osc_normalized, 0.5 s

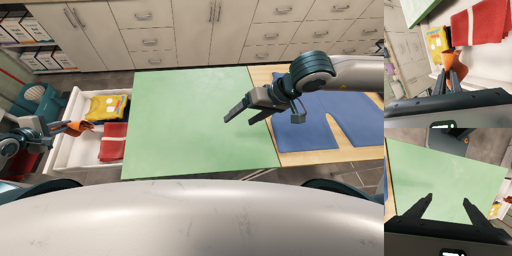R 394 -179 981, 6 34 -94, -8 94 33, 100. L 429 555 883, 67 3 -74, -74 -3 -67, 12. Base. Head 0 63. Camera 116 1 1466, 45 0 -89, 0 -100 0

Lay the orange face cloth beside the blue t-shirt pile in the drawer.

[0.000, 0.000, 0.000, 0.000, 0.000, 0.000, -0.57, -0.001, 0.005, -0.037, 0.004, 0.012, 0.020, 0.88, 0.000, 0.000, 0.000, 0.000, 0.000]
